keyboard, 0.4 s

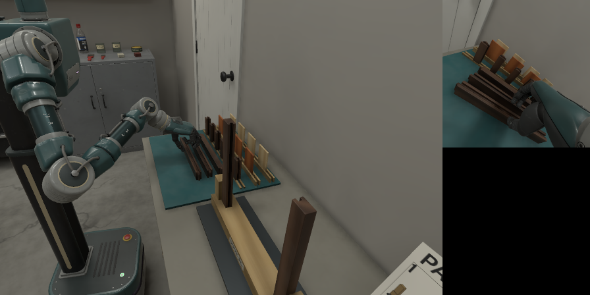R -118 501 860, 19 98 7, 92 -21 32, 28, tips 15 25 124, 24 68 126, 6 68 125, -10 40 66, -21 39 59. Base. Camera 571, 1 51 86, 100 -1 0

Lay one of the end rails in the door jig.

> f9
